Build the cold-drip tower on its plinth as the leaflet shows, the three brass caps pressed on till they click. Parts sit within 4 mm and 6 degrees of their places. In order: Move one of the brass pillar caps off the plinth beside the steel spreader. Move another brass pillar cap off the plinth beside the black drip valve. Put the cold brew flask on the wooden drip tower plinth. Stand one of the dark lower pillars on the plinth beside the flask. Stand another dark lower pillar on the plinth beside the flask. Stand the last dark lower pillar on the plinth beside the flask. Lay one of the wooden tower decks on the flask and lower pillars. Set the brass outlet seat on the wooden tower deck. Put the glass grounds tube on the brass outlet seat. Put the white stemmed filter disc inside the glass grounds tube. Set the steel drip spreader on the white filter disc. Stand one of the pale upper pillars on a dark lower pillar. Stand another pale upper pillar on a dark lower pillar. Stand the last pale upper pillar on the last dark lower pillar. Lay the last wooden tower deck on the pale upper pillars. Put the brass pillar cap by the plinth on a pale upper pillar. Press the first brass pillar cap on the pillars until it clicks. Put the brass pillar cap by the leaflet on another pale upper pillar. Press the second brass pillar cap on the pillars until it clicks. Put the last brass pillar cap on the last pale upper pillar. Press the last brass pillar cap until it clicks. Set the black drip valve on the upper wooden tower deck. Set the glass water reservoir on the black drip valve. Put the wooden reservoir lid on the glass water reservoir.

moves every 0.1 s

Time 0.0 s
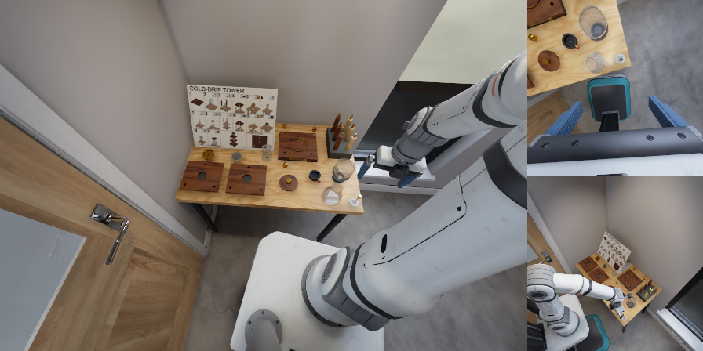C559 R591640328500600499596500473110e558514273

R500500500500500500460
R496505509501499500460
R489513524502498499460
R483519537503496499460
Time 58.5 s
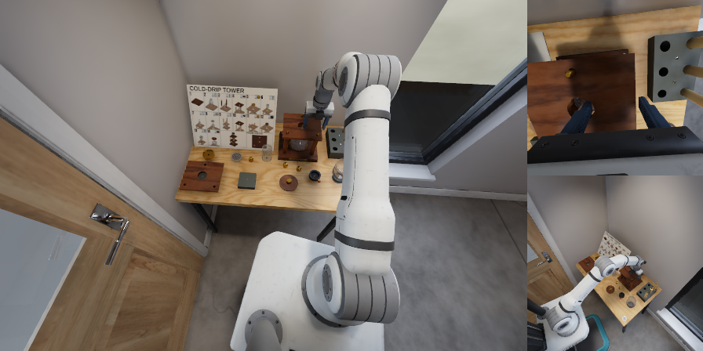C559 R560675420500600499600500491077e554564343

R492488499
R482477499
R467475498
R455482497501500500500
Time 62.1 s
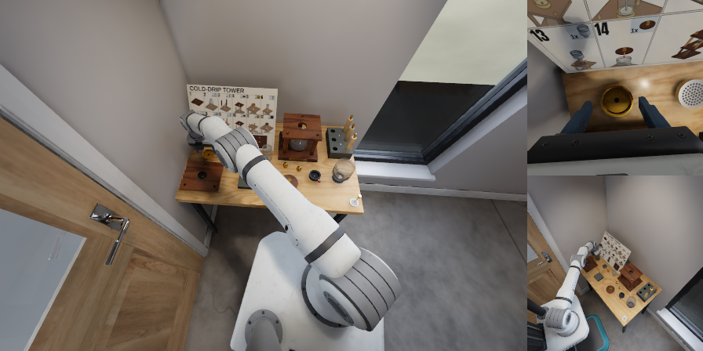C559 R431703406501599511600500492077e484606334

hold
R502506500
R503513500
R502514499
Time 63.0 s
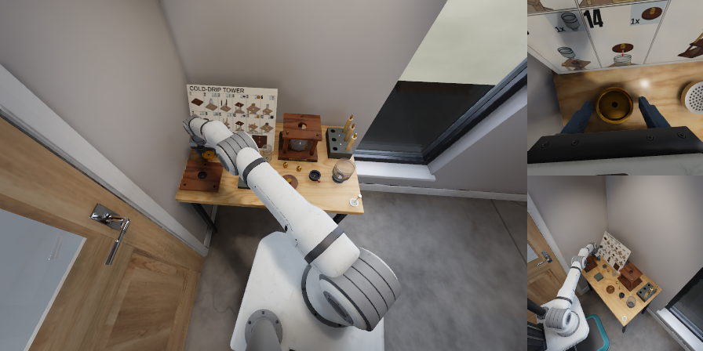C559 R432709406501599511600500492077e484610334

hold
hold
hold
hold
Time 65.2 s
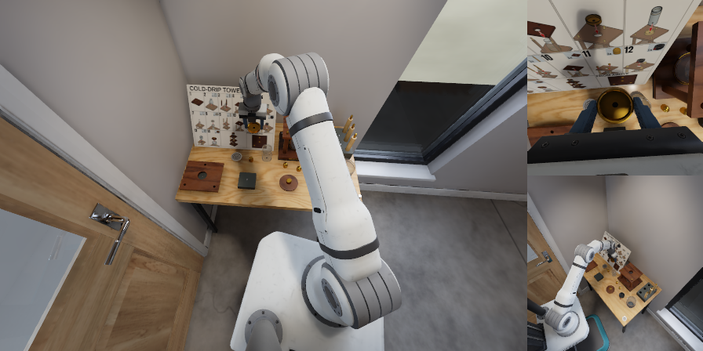C559 R493670417501599511600500492060e519560337

R550484505
R551486505
R551488505
R552491505500500499500
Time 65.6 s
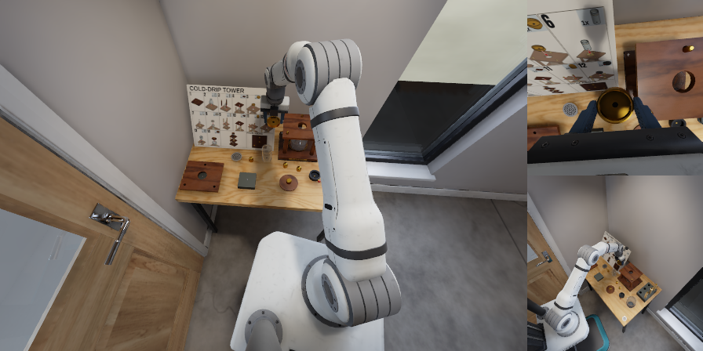C559 R515664419500599511600501492060e531554336

R552496504
R552502504
R550506505
R542509504
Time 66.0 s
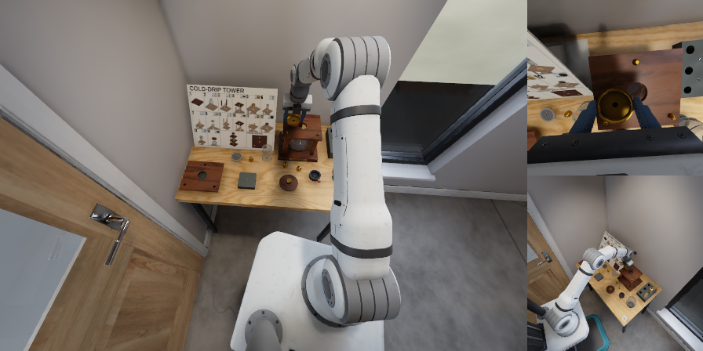C559 R537665421501599511600500492060e542554337

R531510503
R516506501
R505502500
R500499499
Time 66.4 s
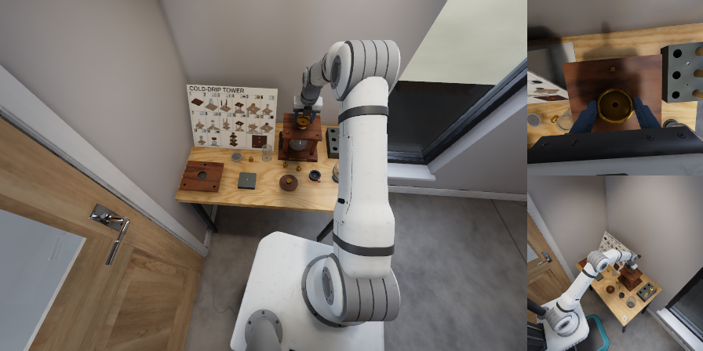C559 R546668421501599511600500492060e546556338

hold
hold
hold
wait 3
R499500499
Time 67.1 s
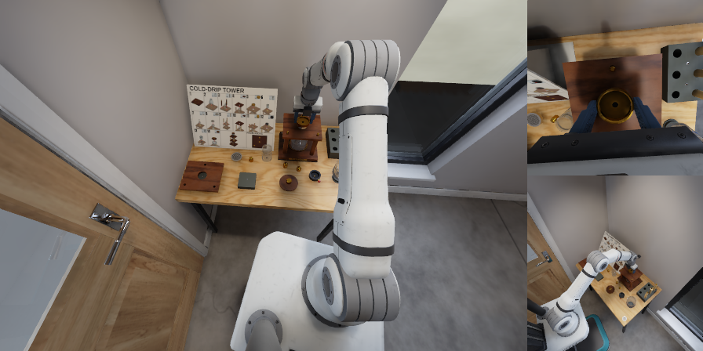C559 R546667421501599511600500492060e546556338

R500502499
R500504500
R500505500
R500505500
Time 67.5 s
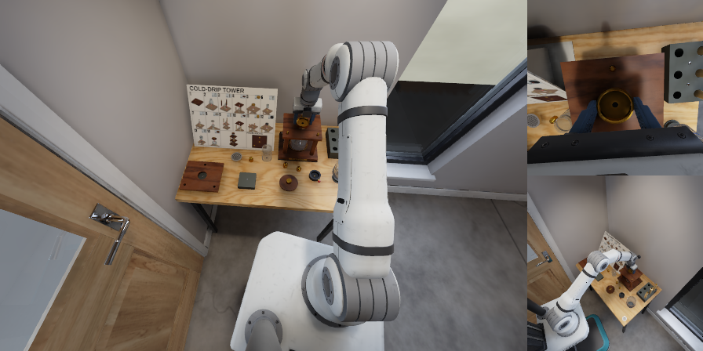C559 R546669421501599511600500492060e546556339

R500505499
R500505500
R500505500
R500504500
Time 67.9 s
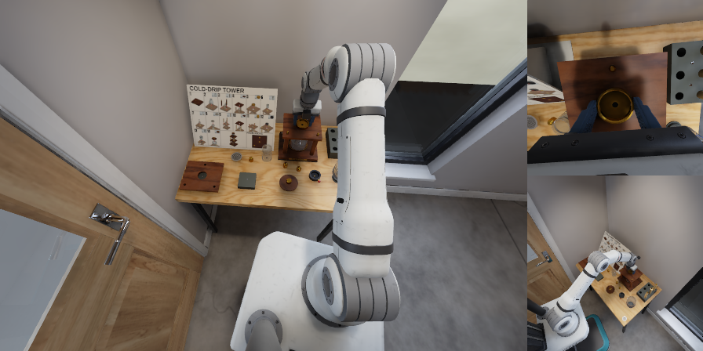C559 R546672421501599511600500492060e546558340

hold
R500500499
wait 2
R500500500500500500510
hold
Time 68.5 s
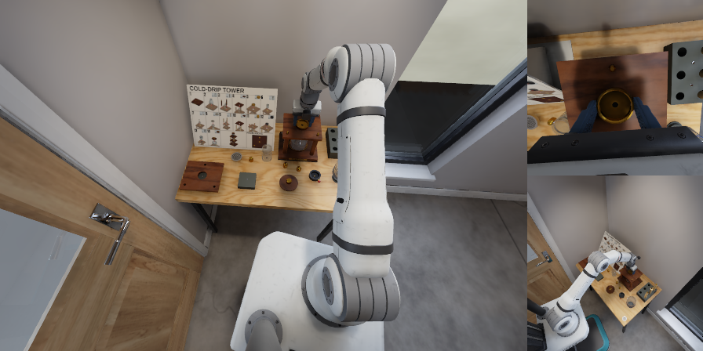C559 R546672421501599511600500492060e546558340

hold
hold
hold
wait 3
R496485499
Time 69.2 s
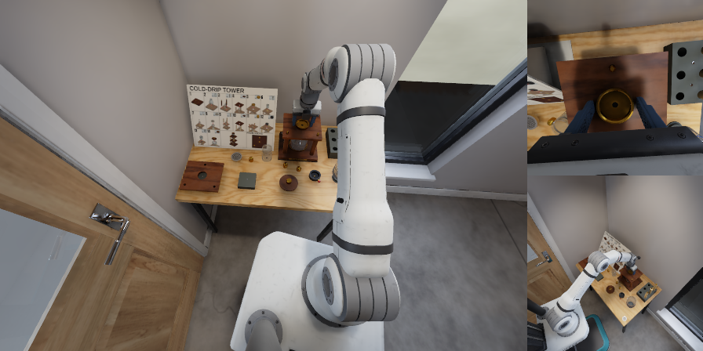C559 R546672421501599511600500492070e546558340

R490471497499500500500
R476469493498500500500
R463476491498500500500
R453488490497500500500
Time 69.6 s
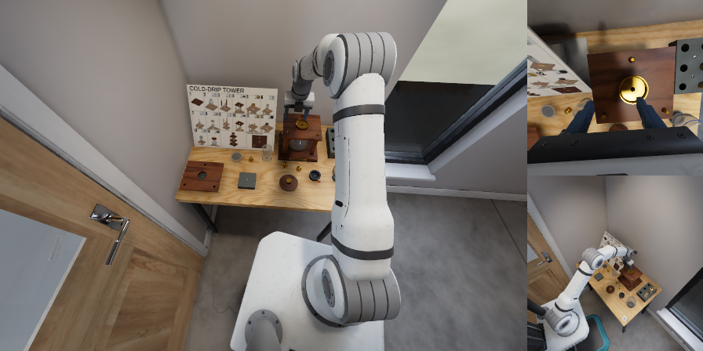C559 R534660418501600509600500492070e541552335

R450499489496500500500
R451509489496500501500
R454517488497500501500
R459525485497500501500
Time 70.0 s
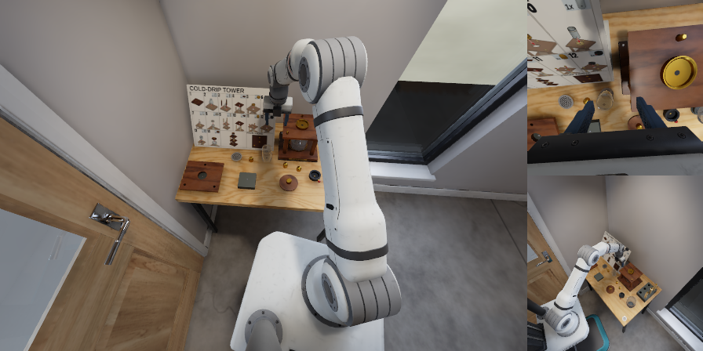C559 R513665413501600504600500492070e531554335

R465531483497500501500
R476539482497500500500
R487542482497500500500
R498539484
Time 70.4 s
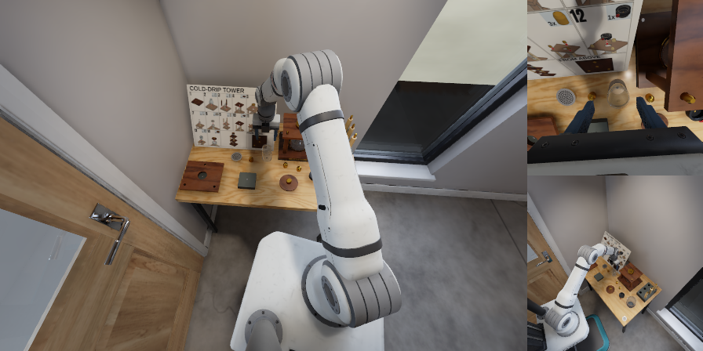C559 R504682405501600499600499492070e524560338

R504531489
R504518494
hold
hold
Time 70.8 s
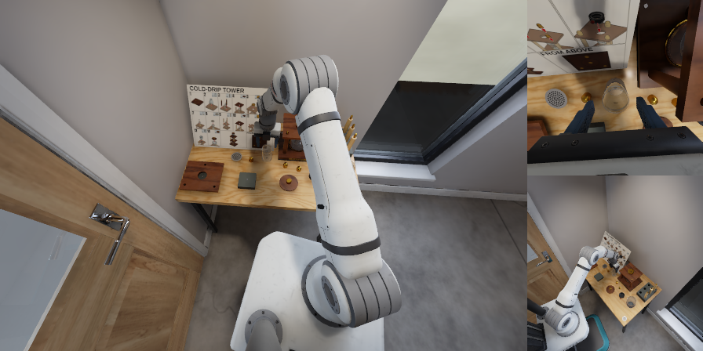C559 R505688403500600499600499492070e523564340

hold
hold
R500510499
R501520498
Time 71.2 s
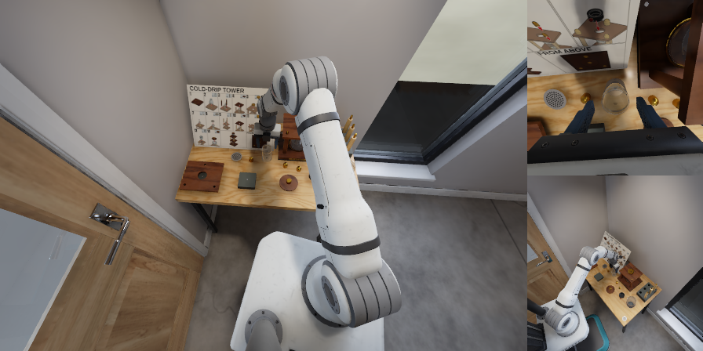C559 R505691403500600499600499492070e523565341

R501522498
R500517500
R500509500
hold
